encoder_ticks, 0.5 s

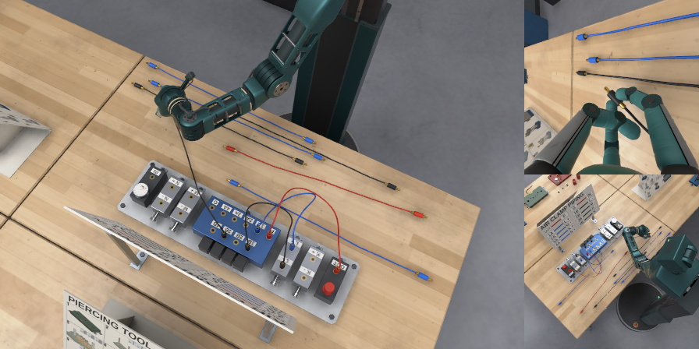R joints 28 25 68 -80 -92 -91, 365 -386 55, -31 -57 -76, 40 65 -65, 21, tips 0 29 106, 14 8 153, -9 5 151. Torso joints 690. Base. Camera 975 245 1233, -40 -19 -90, -46 89 2
2371,2330,2817,1133,1000,1017,21,0,29,106,14,8,153,-9,5,151,690,0,0,2048

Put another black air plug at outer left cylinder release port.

2268,2173,3297,1317,858,964,6,0,29,107,-3,-2,143,3,-2,144,690,0,0,2048
